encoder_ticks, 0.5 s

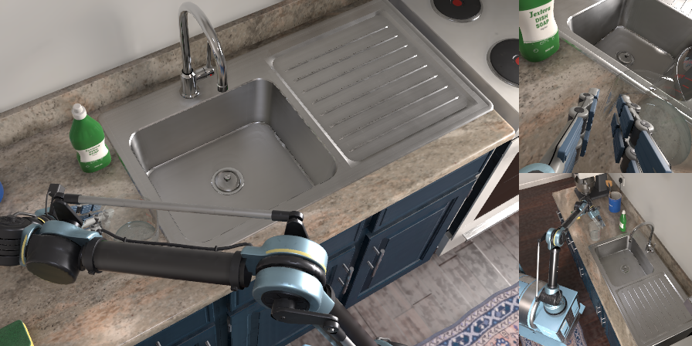R joints -92 31 102 -46 109 104, 400 711 984, 69 -30 -67, -35 -93 5, 26. Camera -194 227 2229, 54 11 -84, 24 -97 3
997,2397,3210,1524,3288,3228,26

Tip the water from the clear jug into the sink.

1009,2388,3215,1521,3279,3219,26
